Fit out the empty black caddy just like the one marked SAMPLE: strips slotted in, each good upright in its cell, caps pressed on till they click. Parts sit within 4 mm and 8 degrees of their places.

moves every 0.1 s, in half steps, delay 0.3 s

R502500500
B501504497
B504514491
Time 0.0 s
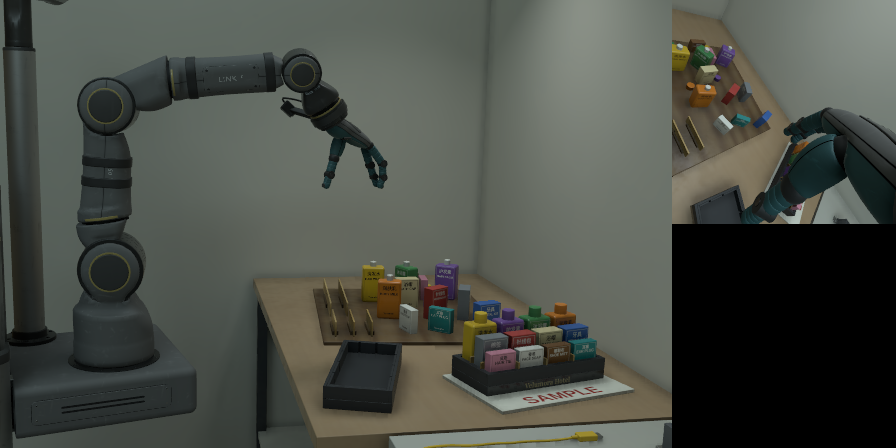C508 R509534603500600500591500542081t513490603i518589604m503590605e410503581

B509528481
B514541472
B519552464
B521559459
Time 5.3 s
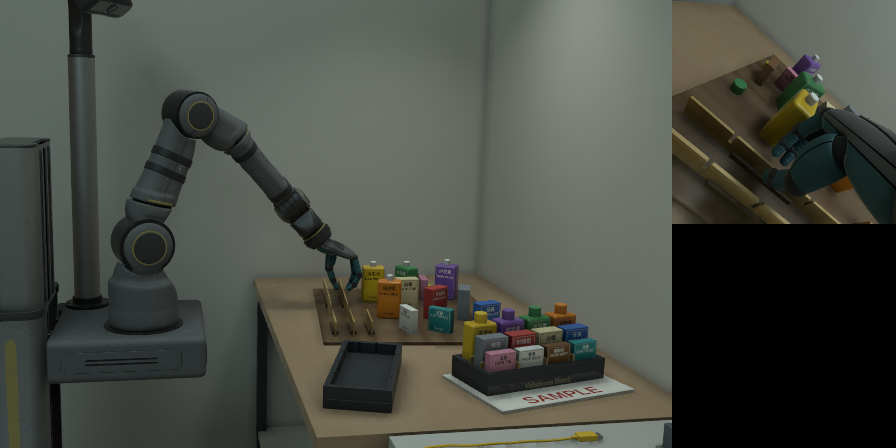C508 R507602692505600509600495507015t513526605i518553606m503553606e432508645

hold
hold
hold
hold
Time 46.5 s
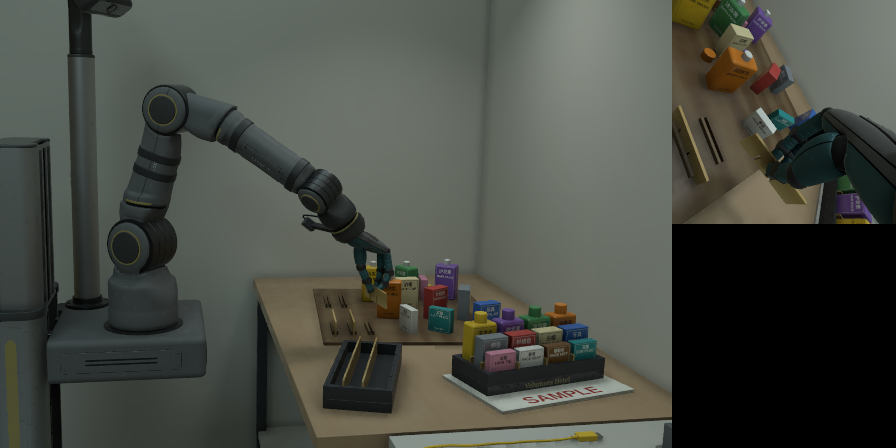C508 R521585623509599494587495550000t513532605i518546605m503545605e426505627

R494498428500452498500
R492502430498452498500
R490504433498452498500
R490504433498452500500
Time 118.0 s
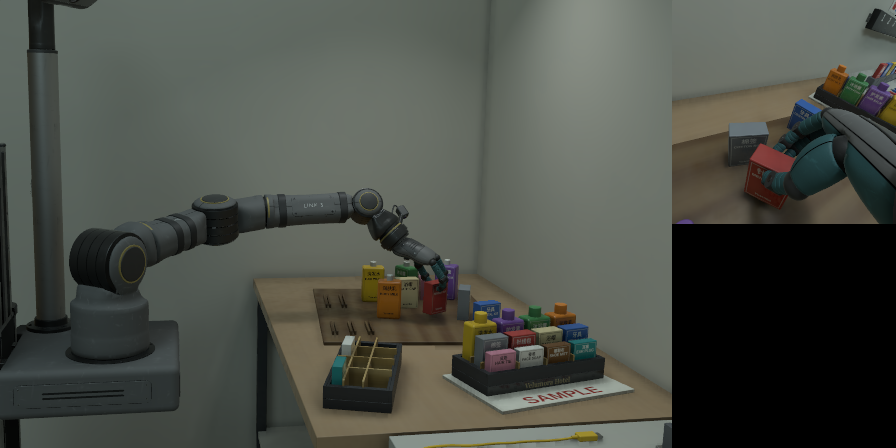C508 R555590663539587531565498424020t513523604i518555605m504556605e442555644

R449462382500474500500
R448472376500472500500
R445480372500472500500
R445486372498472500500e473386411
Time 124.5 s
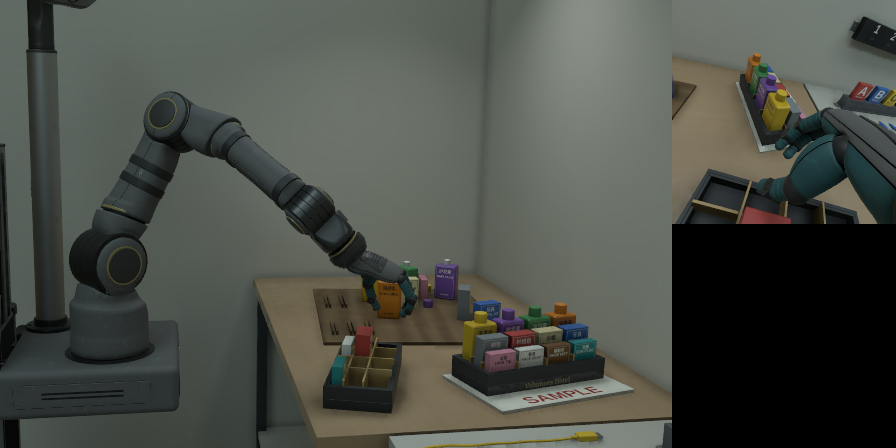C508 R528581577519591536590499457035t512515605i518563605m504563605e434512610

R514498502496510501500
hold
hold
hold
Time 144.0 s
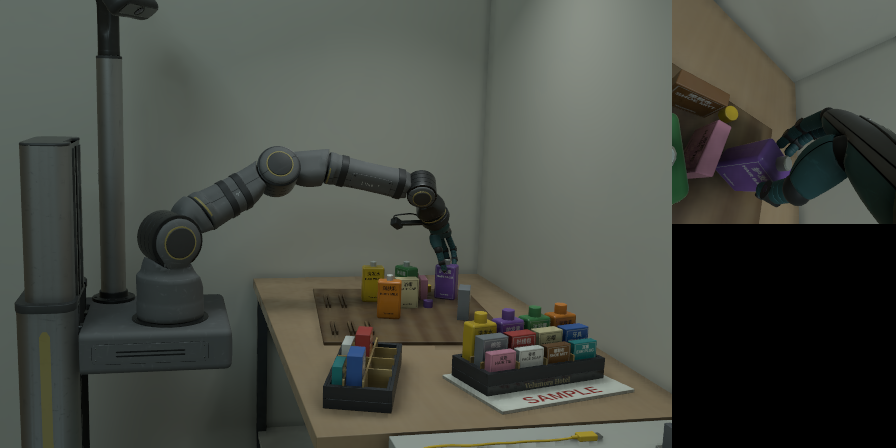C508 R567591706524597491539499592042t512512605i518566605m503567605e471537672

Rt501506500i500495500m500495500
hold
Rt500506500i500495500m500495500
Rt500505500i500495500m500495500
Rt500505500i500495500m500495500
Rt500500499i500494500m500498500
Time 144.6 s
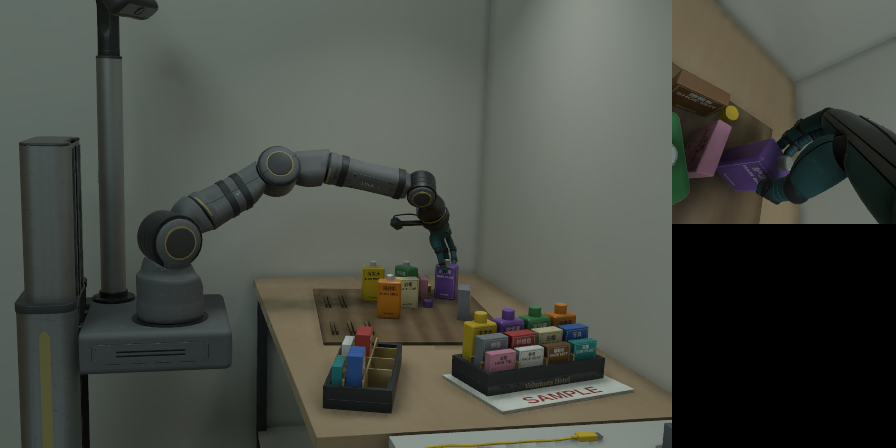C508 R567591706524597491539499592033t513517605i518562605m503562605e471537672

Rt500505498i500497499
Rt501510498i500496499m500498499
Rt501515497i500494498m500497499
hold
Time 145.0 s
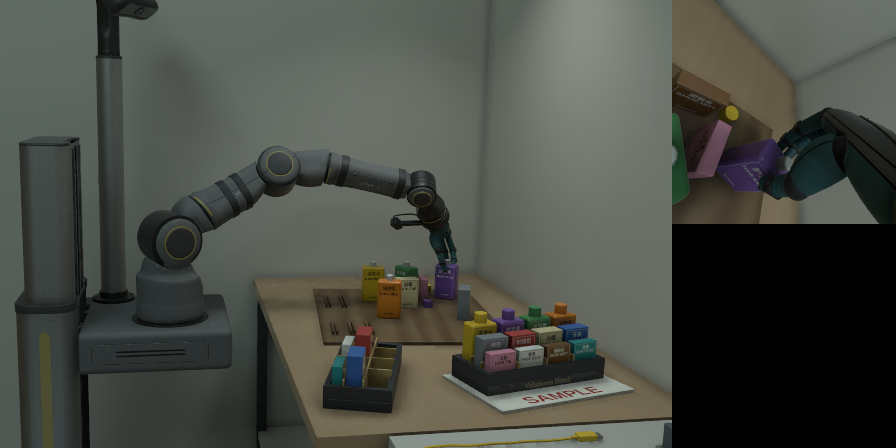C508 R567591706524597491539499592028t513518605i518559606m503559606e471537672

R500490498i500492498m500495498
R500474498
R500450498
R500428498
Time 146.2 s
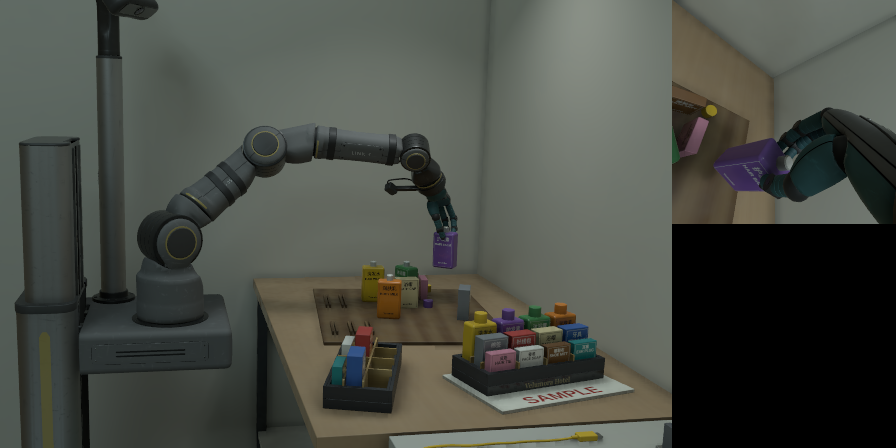C508 R562570691523596488552498586026t513520604i518559605m503559605e462523668

R457488367500538502500
R457490367500538502500
R457492369498538502500
R457496369498538500500
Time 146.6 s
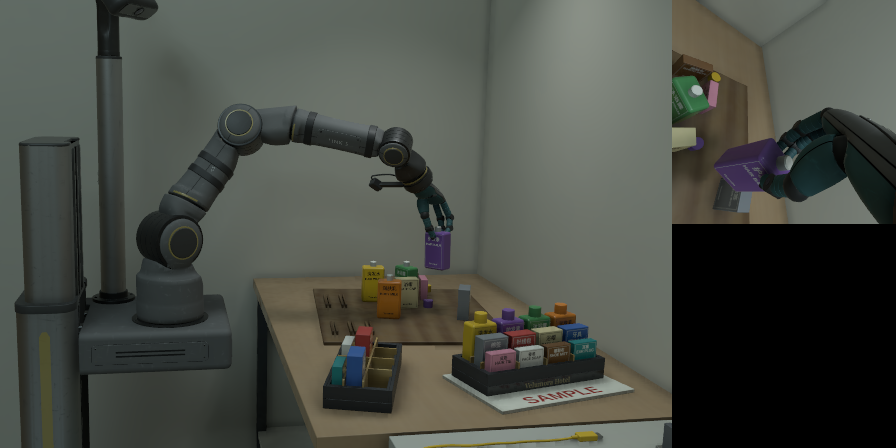C508 R555567669520597484569498572026t513520604i518559605m503559605e452513663

R459498369498538500500e464478473
R459500369500538500500e470482474
R459500369500538500500e476486477
R459502369500538500500
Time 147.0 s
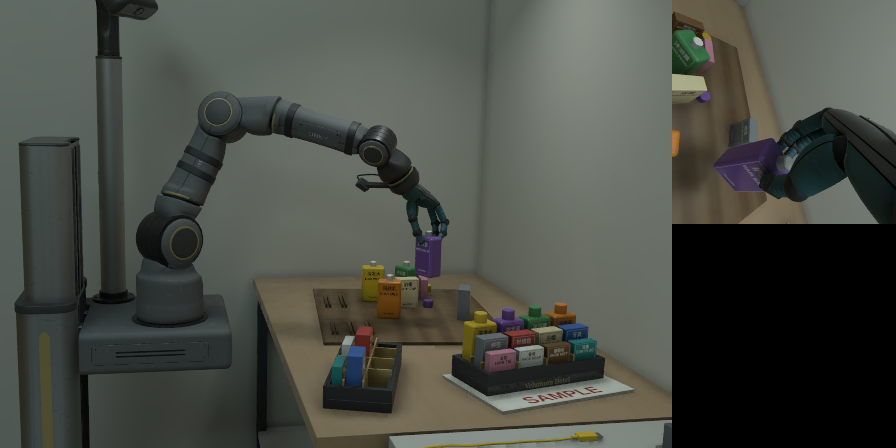C508 R547566646516597479584498555026t513520604i518559605m503559605e444508657

R459504367498538500500
R459508367498538502500
R459510369500538502500
R459512369500538500500
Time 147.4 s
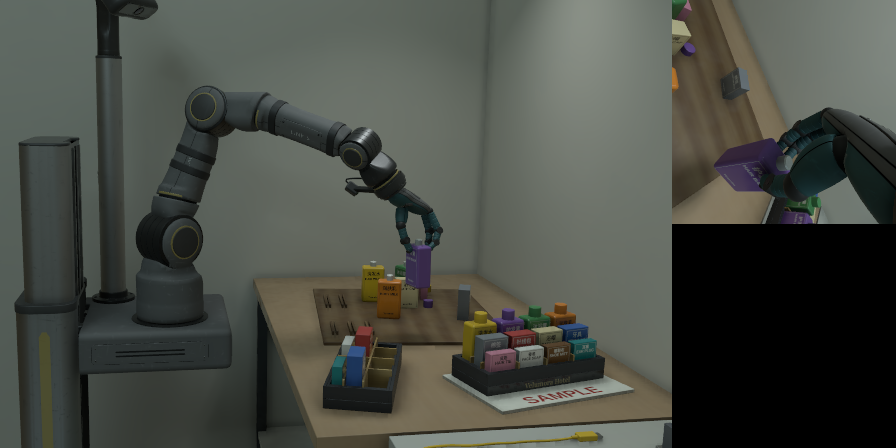C508 R540567624511597477594498534026t513520604i518559605m503559605e440506652

R459516371500538500500
R459520371498538500500
R462526374500536500500e541516492
R465532384500534500500
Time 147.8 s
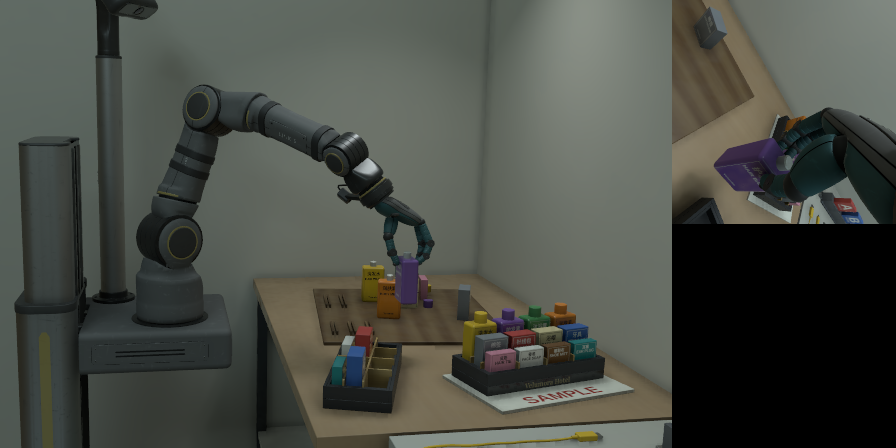C508 R533568604506597475599498515026t513520604i518559605m503559605e441506650

R470540403500528500500
R477546426498522500500
R485542454
R493526477498506500500
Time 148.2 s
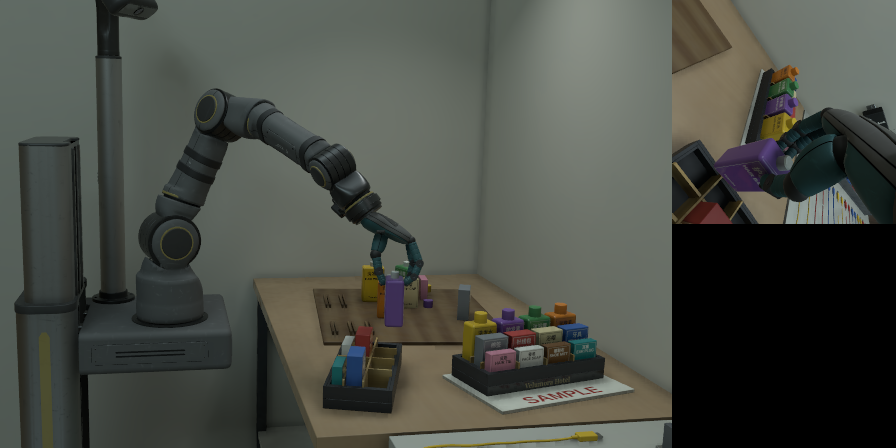C508 R526574581500597475600498492026t513520604i518559605m503559605e448509647

hold
hold
hold
hold
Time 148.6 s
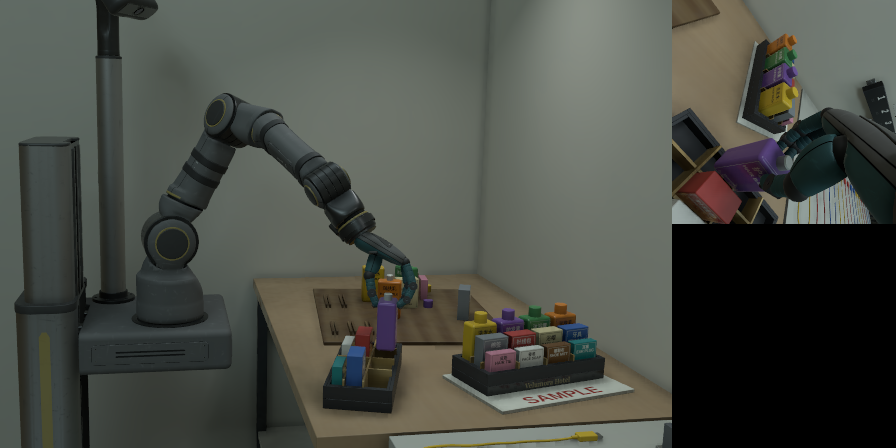C508 R524580575498597474599498486026t513520604i518559605m503559605e451510645

hold
R502498502
R503498504
hold
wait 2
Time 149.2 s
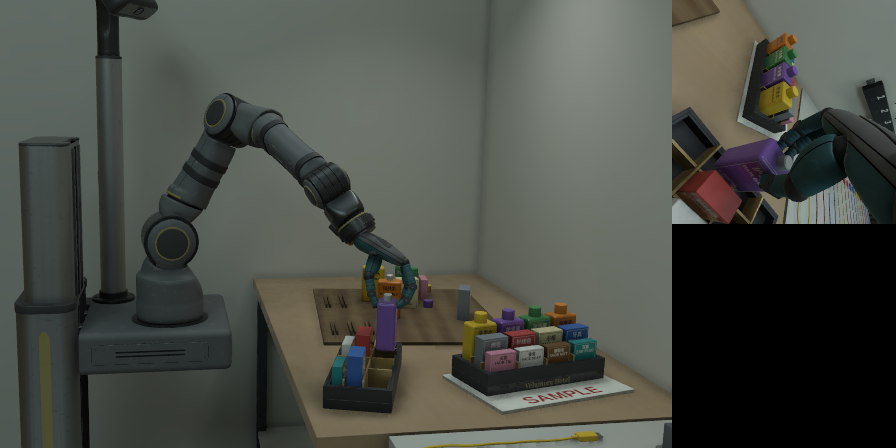C508 R524580575498597474599498486026t513520604i518559605m503559605e451510646

R496502501502500500500
R494506501504500499500
R494510499
R496512499
R498514500
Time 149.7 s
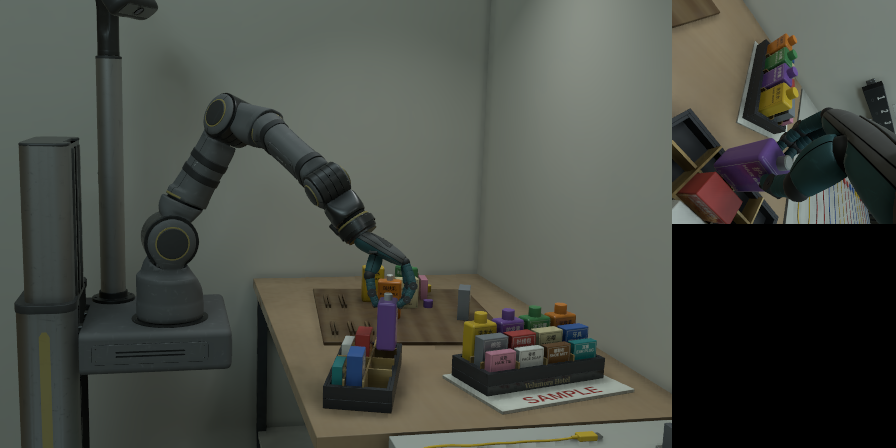C508 R524580575498597474599498486026t513520604i518559605m503559605e451510646

R498518502
R498520500
R500520500
R500514500
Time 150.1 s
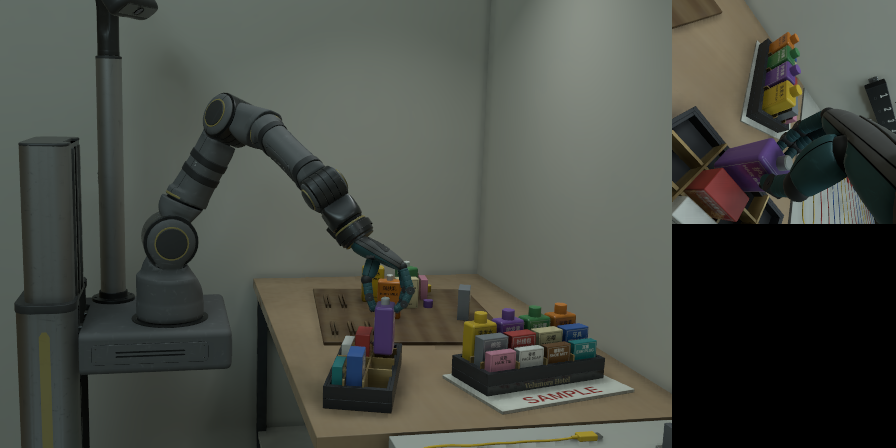C508 R523582575499597476599498486026t513520604i518559605m503559605e451510645

hold
hold
hold
R500506500
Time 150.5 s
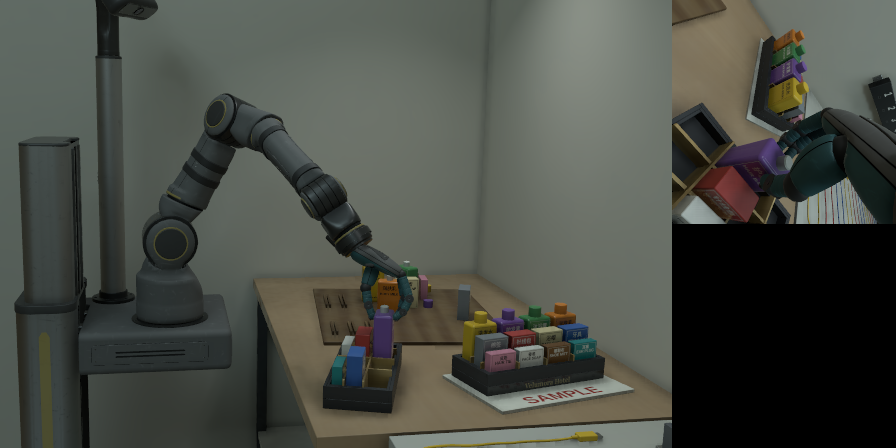C508 R523585575498597476599498486026t513520604i518559605m503559605e452510644

R502514500
R502520500
R502520500
R500514500
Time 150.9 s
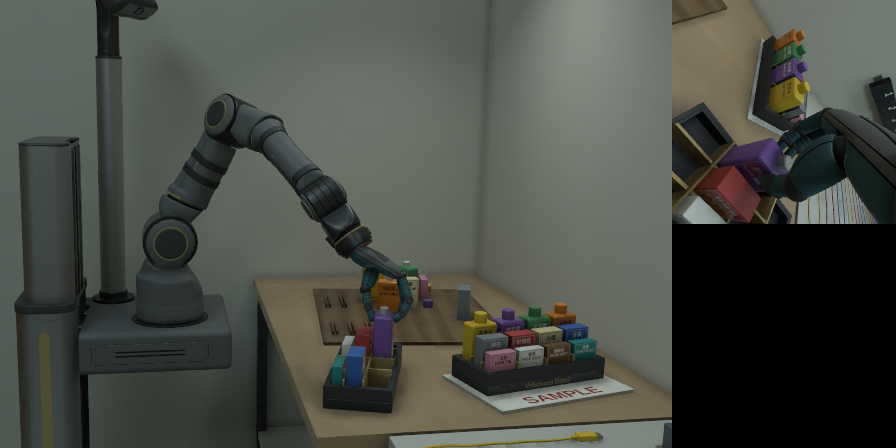C508 R523586575499597476599498486026t513520604i518559605m503559605e452510644

hold
hold
hold
Rt501509498i499493498m501497499
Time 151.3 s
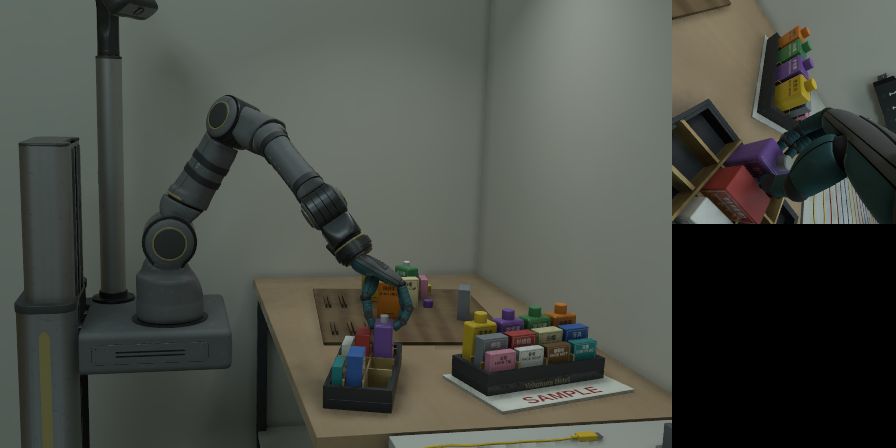C508 R523589575499597476599498486026t513520604i518559605m503559605e453511643

Rt500503500i500498500m500499500
Rt500499500i500501500m500501500
Rt500499500i500502500
Rt500499500i500502500m500502500
Rt500498500i500502500m500503500
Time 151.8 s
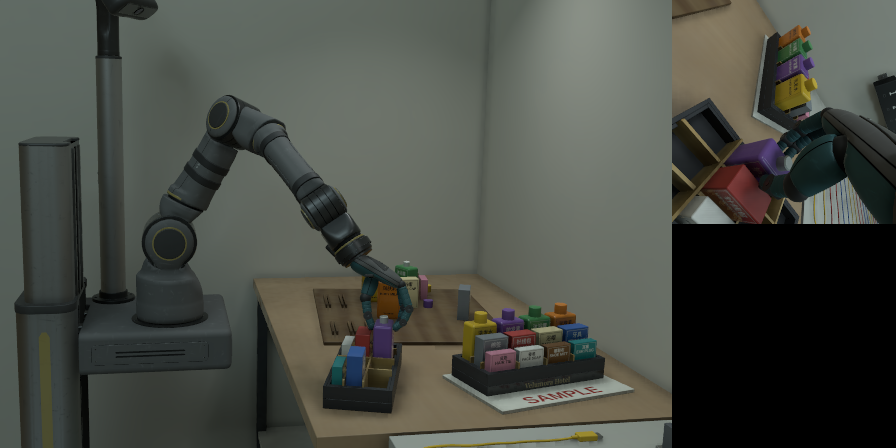C508 R523589575499597476599498486029t513518605i518559605m503560605e453511643

Rt500495500i500505500m500506500
Rt500494500i500505500
Rt500496500m500503500
hold
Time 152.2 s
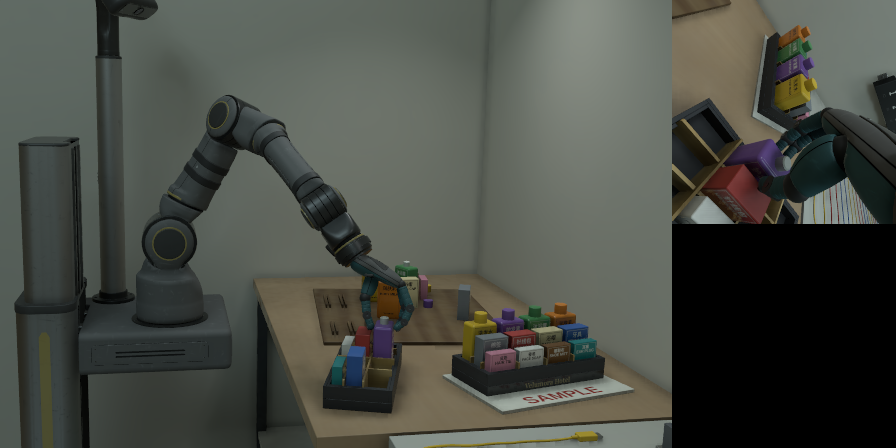C508 R523589575499597476599498486033t513517605i518562605m503562605e453511643

R500498500
R502486500
R503470504500502500500
R503462522502512500500
R506462544506522499500
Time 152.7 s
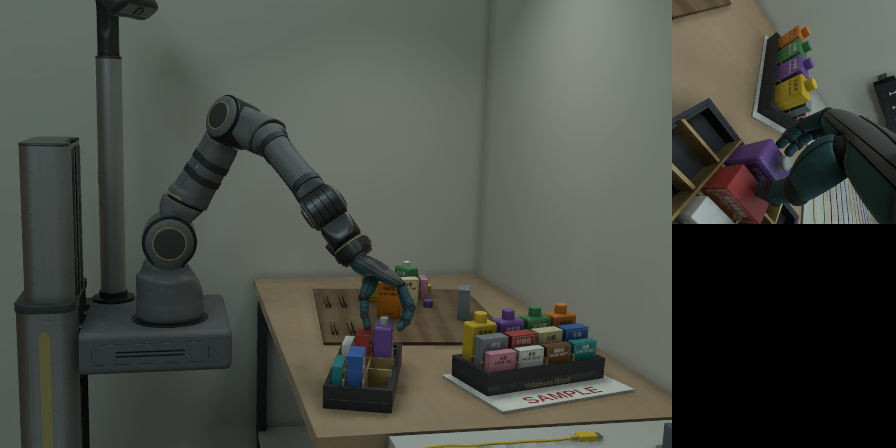C508 R523589575498597476599498486041t513512605i518566605m503566605e453511643

R508474568508534499500e486498569
R509484579510540499500e496510587
R511490587508544497500
R511492589510546497500
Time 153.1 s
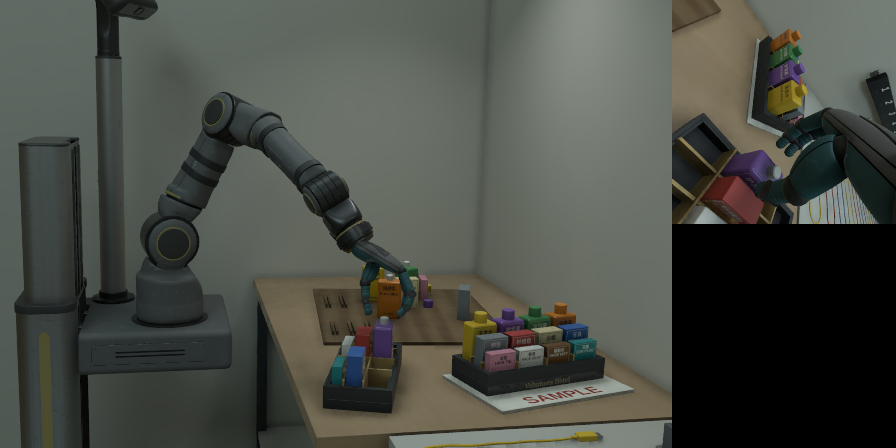C508 R523583581497598478597498476041t513512605i518566605m503566605e450509649

R511492589507546495500
R511494589509546495500
R511496589507544495500
R511498589507544495500
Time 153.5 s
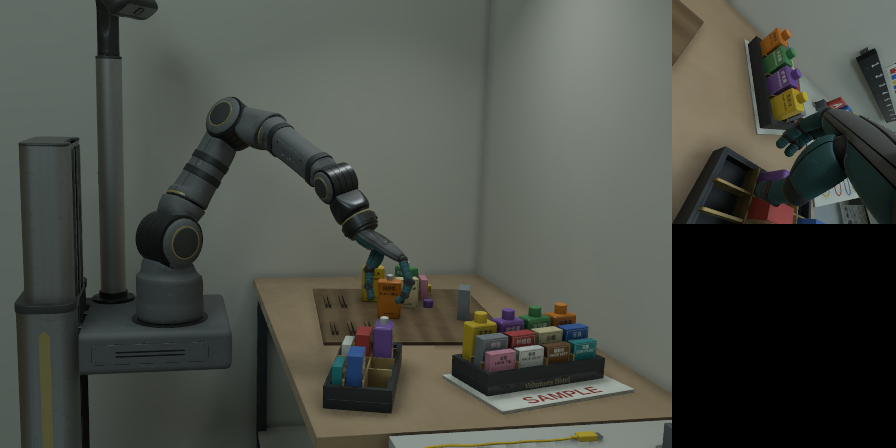C508 R525581596493599485587498451041t513512605i518566605m503566605e450514667

R511498587507546493500
R511498587507546493500
R509500588507546493500
R509502588507544493500e494574557
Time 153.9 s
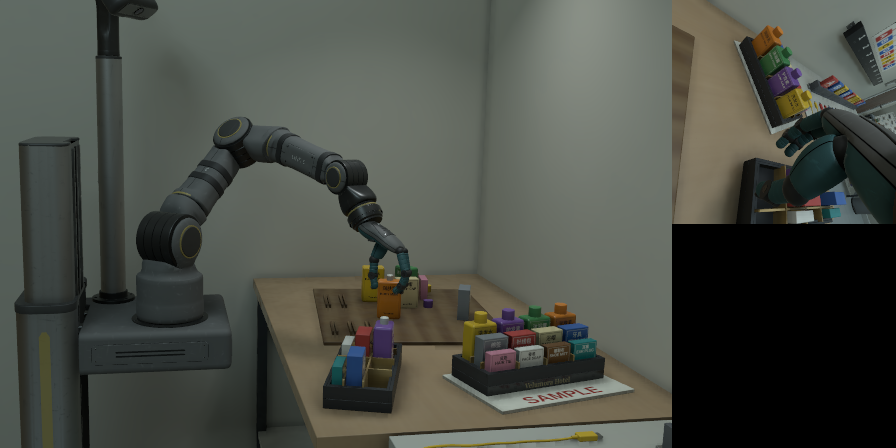C508 R526580612494599491572498430041t513512605i518566605m503566605e451526685

R509502588507546491500
R511502587507546491500
R509504588505546491500
R509504588505544491500
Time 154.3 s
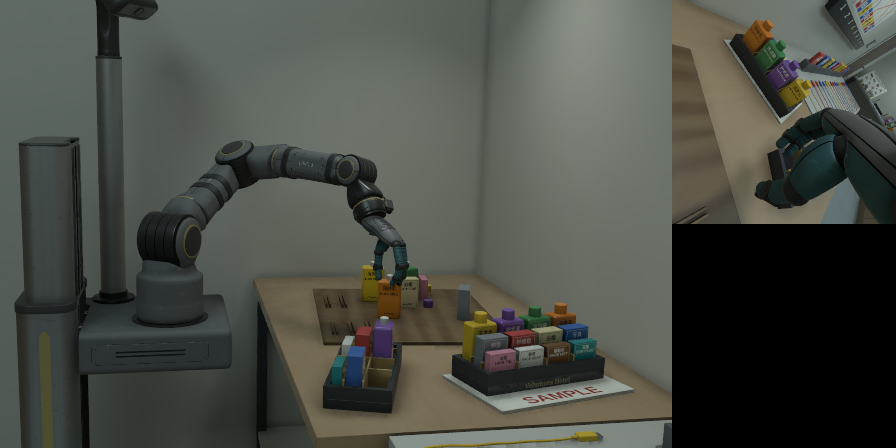C508 R528581627497600496550498414041t513512605i518566605m503566605e449539695

R509506588503544492500
R509506588503544492500
R509508588503546492500
R508510586503544490500e509538507
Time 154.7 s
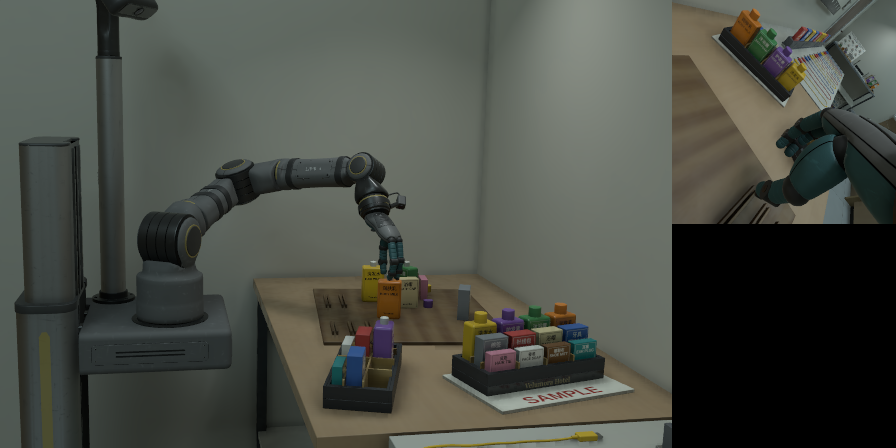C508 R529581643502600498525498403041t513512605i518566605m503566605e448548700

R507516578501540490500
R505520564501534492500
R504516540501522496500
R503508518
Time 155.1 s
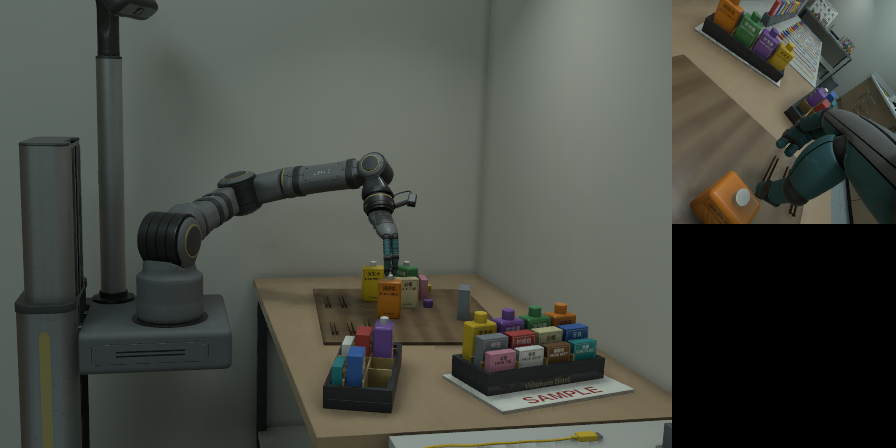C508 R530583656506600498502498400041t513512605i518566605m503566605e449552701

hold
hold
hold
hold
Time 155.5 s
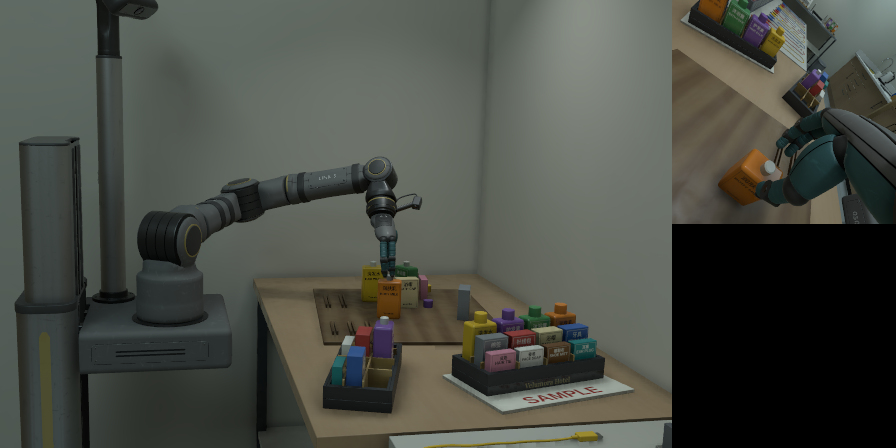C508 R531585663509600497490498401041t513512605i518566605m503566605e451556701

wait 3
R501508496
R501518496500502500500
R501526496
R502526498
R502522498
R500520498
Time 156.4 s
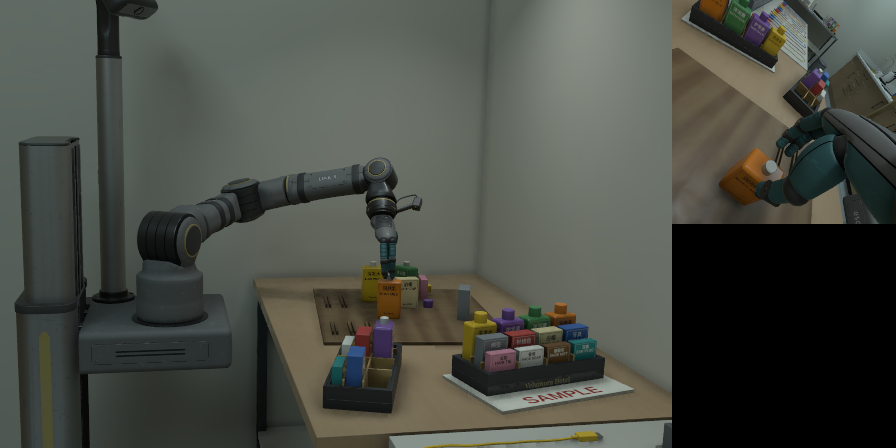C508 R531587663509600497489498401041t513512605i518566605m503566605e451557702

R500514498
hold
hold
hold
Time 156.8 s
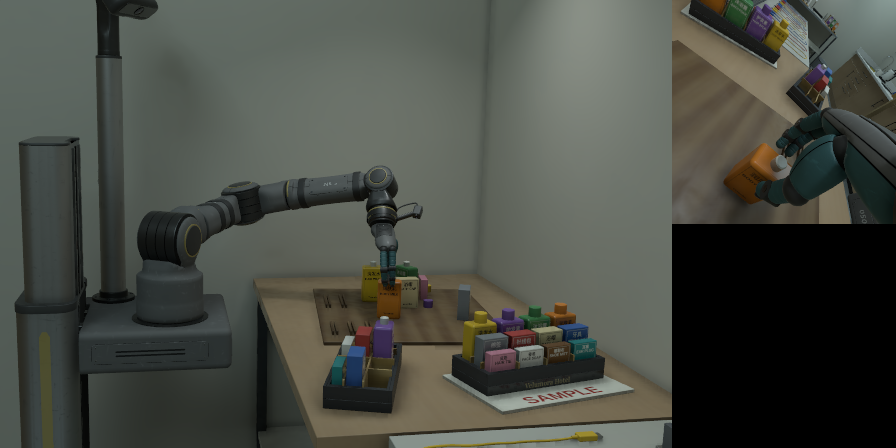C508 R531591663509600497489498401041t513512605i518566605m503566605e451558702

Rt500504500i500497500m500497500
Rt500506500i500495500m500495500
Rt500506500i500495500m500495500
Rt500505500i500495500m500495500
Rt500505500i500495500m500495500
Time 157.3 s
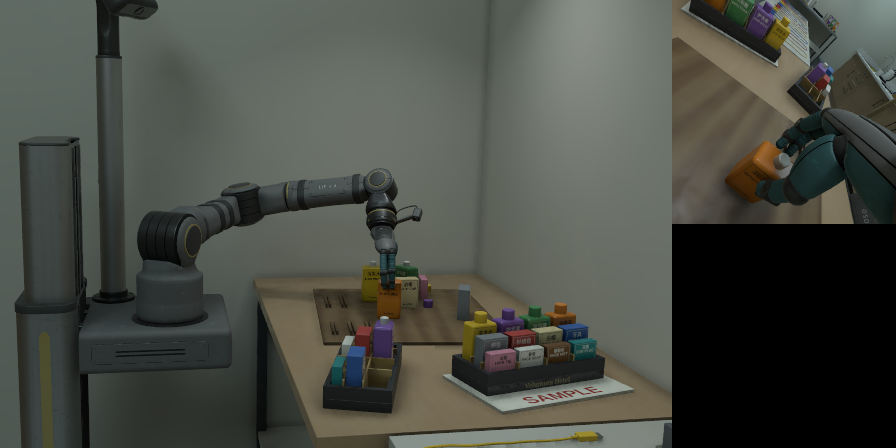C508 R531591663509600497489498401036t513515605i518564605m503564605e451558702

Rt500500499i500495500m500495500
Rt500502499i500498499m500499499
Rt501508498i500496499m500499499
Rt501514497i499495498m500499499
Rt501514497i499493498m500497499
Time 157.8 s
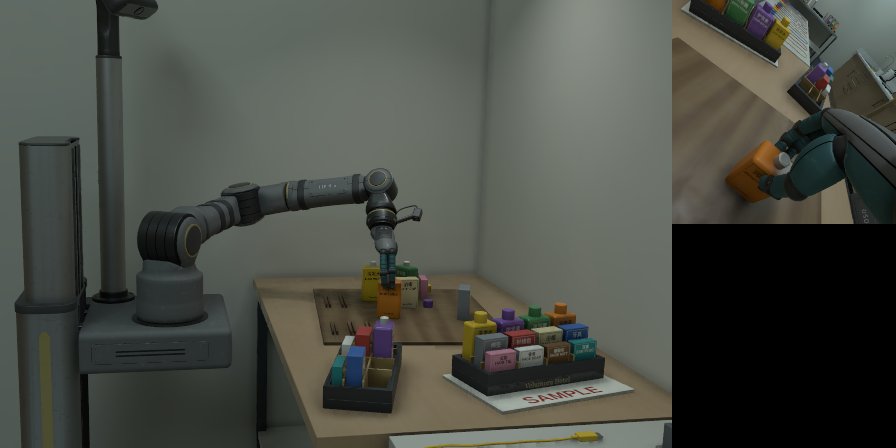C508 R531591663509600497489498401029t513517605i518558606m503559606e451558702

R502496498
R502482498m500496499
R501464496500498500500
R500440488500496500500
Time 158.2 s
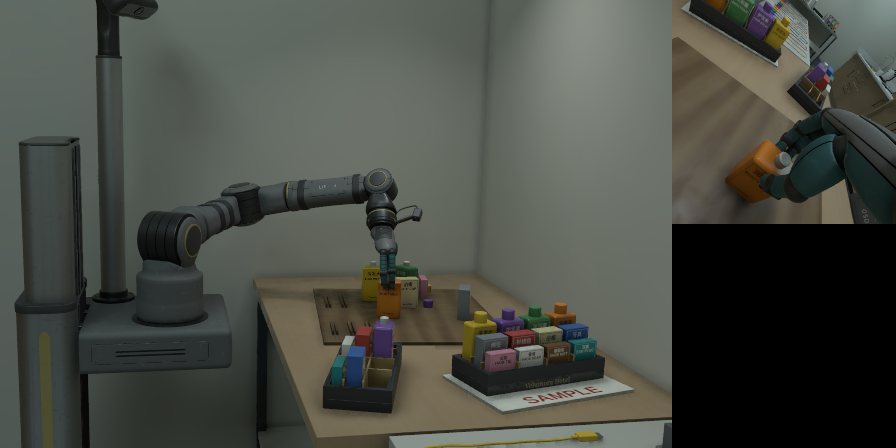C508 R531592663509600497489498401027t513520604i517559605m503559605e451558702

R501424476500490500500e503470492
R503410453500482500500
R504406429500472500500
R504410402500464500500
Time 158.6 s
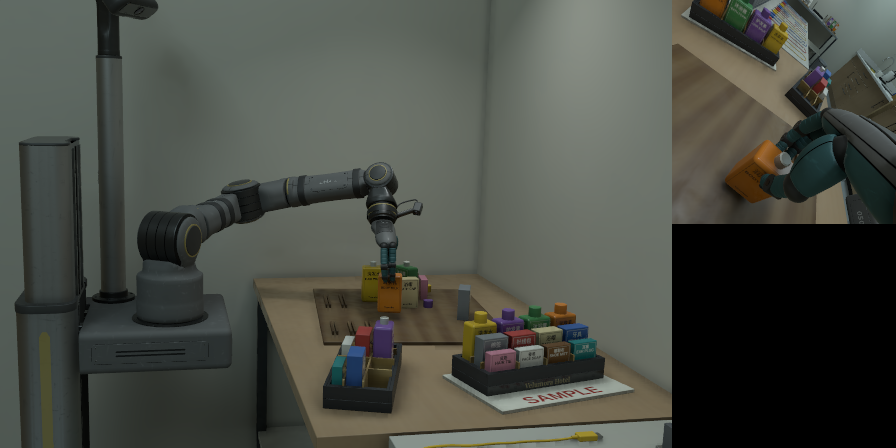C508 R531585662509600497490498400027t513520604i517559605m503559605e451554701

R502422387500458500500
R502436374500454500500e502438469
R500448371500452500500
R499460367500452500500
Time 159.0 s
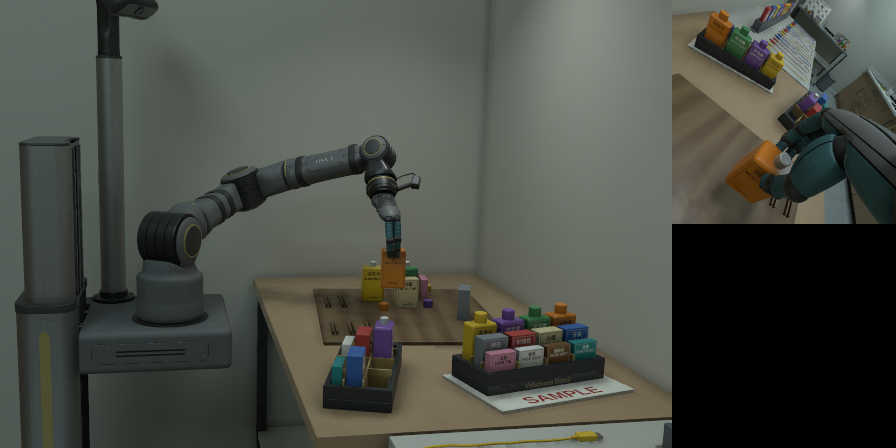C508 R532570650509600499507499400027t513520604i517559605m503559605e451545698

R497468365498452500500
R494476361498452498500
R492480362498450498500
R488486360500450498500e502418399
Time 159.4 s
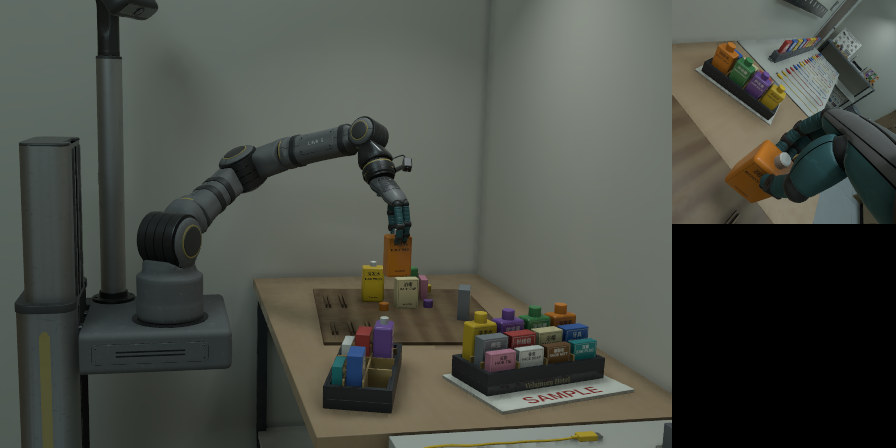C508 R532561628509600502535499406027t513520604i517559605m503559605e452533690

R486490361500450500500
R482496361500452500500
R481498365500452500500
R479502368500452498500t500511498
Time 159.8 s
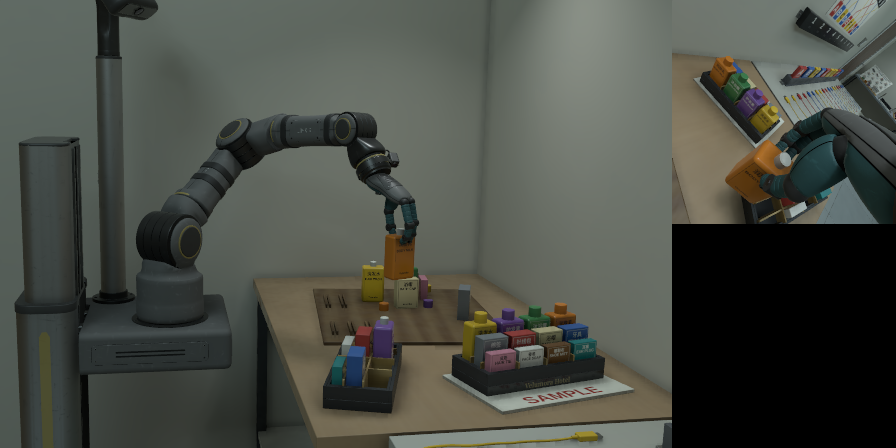C508 R531558608508600504557499418027t513520604i517559605m503559605e452522678

R477504370498450498500e514488373
R476512372498450498500e529510381
R476520374498452498500e542530383
R474532376500452498500e543544377
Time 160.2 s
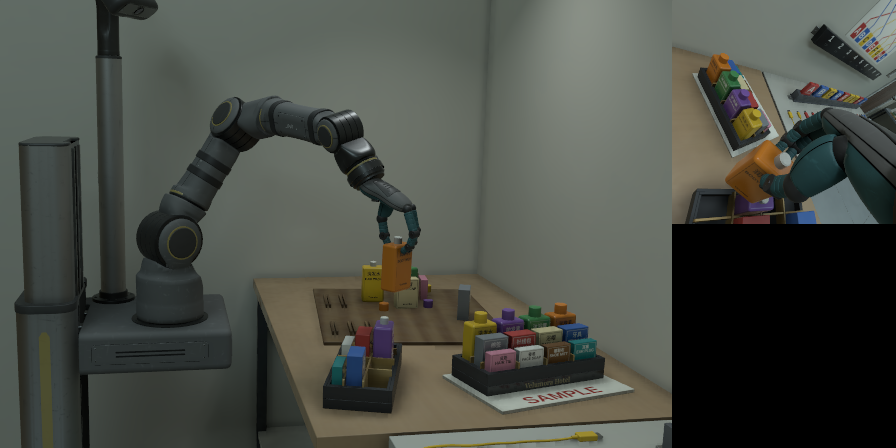C508 R527558582506600507580499440027t513520604i517559605m503559605e453511650

R475544380500454498500
R475564397500458500500
R480578418500466500500
R487582449500478500500
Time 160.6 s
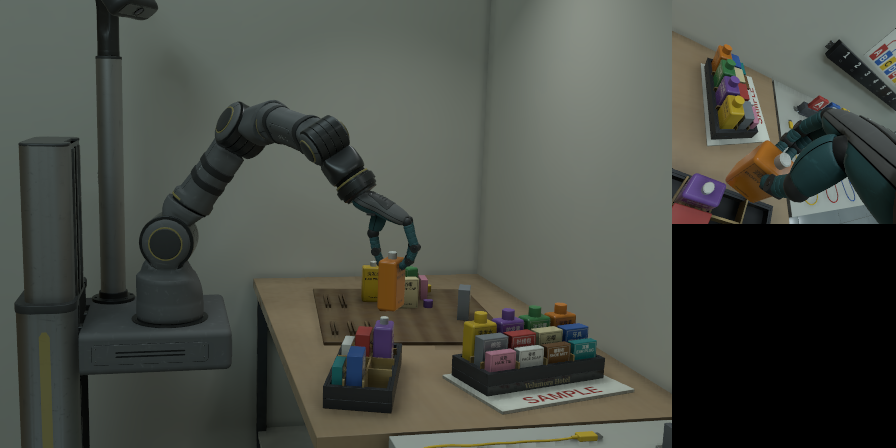C508 R523562561505600508594498466027t512520604i517559605m503559605e460518630

R492574475
R497550494
hold
hold
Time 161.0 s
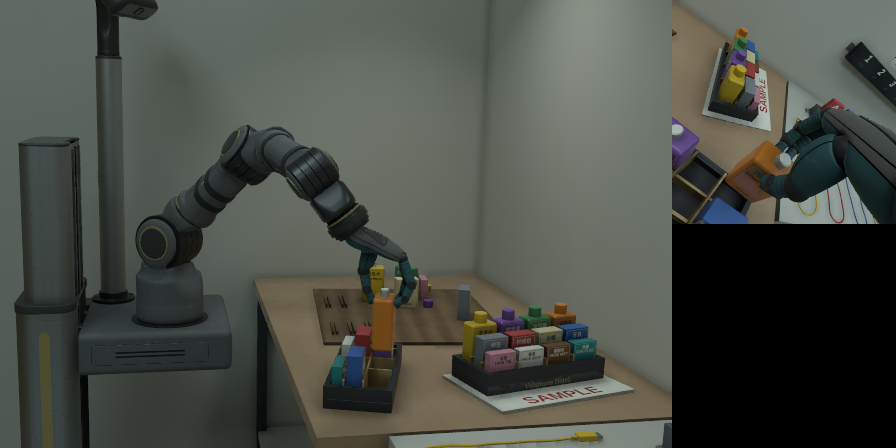C508 R520575547503600509599498485027t512520604i517559605m503559605e463526616

hold
hold
hold
hold
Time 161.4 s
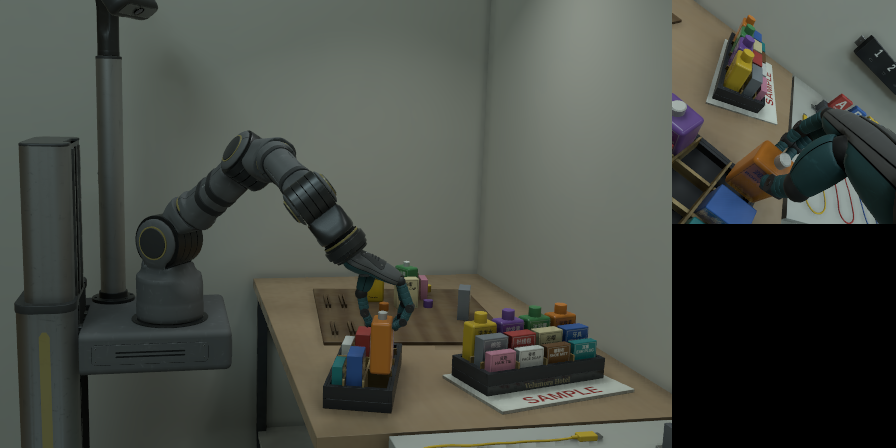C508 R520580547503600509599498485027t512520604i517559605m503559605e463527616

R500498502
R501498504
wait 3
R496502501
R492506501498500500500
